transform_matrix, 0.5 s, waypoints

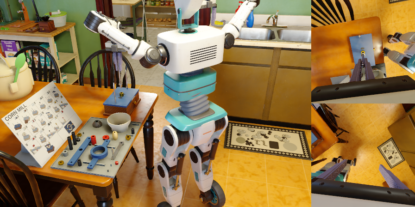R 364 -355 1215, 0 0 -100, 0 -100 0, 128. L 407 263 1040, -1 0 -100, -74 -68 1, 11. Base. Camera -1163 916 1732, 76 -43 -49, -51 -86 -3
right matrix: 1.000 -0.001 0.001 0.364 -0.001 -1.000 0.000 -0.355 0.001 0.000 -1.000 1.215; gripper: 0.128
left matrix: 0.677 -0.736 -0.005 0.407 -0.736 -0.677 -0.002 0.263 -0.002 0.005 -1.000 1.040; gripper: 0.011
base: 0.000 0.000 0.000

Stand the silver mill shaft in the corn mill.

right matrix: 1.000 -0.001 0.000 0.364 -0.001 -1.000 0.000 -0.355 0.000 0.000 -1.000 1.215
left matrix: 0.687 -0.726 -0.003 0.406 -0.726 -0.687 0.005 0.263 -0.005 -0.001 -1.000 1.000; gripper: 0.000
base: -0.001 0.000 0.000
